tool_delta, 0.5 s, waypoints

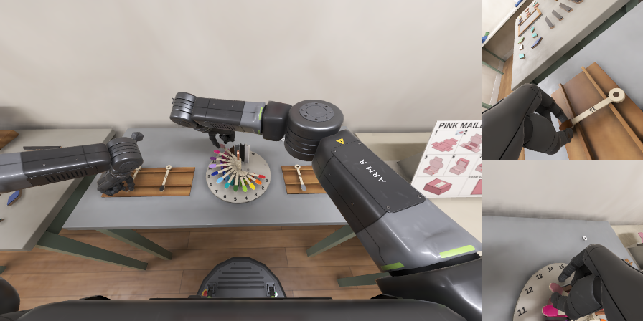R -73 434 444, 0 100 0, 75 0 66, 9, tips 15 30 124, 15 64 125, 7 43 74, -10 40 66, -21 39 59. L -409 512 292, 0 100 0, 100 0 3, 2, tips 15 -36 124, 15 -61 125, 6 -44 67, -9 -40 59, -20 -38 55. Base. Head 0 49. Camera 1391, 0 77 64, 100 0 0

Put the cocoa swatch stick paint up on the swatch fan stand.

R422533451500500520501t500500500i500500500m500500500r500500500l501499499 L509521408500500538498t501489497i502512496m500500500r500500500l500499500 B500500500 E500499
